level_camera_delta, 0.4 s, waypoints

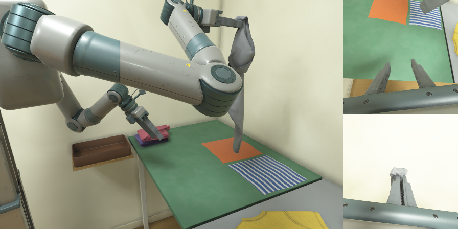R 239 -27 896, 90 14 42, 41 5 -91, 5. L -83 434 956, 57 82 11, 52 -25 -82, 58. Base. Camera 1414, -1 33 94, 100 3 0

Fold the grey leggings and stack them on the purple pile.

R500500500500500500502 B500500500
